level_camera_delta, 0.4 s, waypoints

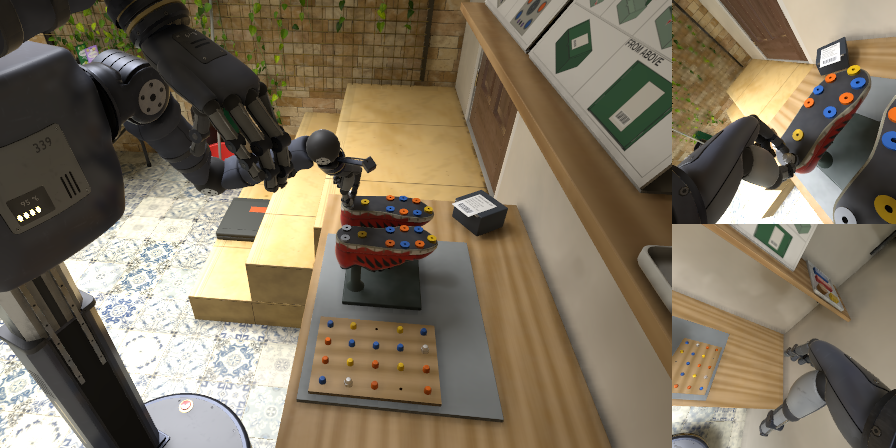R -106 230 415, 0 100 0, 89 0 -45, 96, tips 15 -12 123, 21 106 124, 4 106 125, -13 107 122, -28 104 102. L 36 624 908, 0 100 0, -47 0 -89, 5, tips 15 -32 124, 15 -61 126, 6 -43 74, -10 -40 66, -21 -39 60. Base. Camera 843, 0 61 79, 100 0 0

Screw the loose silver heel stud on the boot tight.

R500500500 L500501500501511501495t501489497i502513497m500500496r500500496l501500497 B500500500
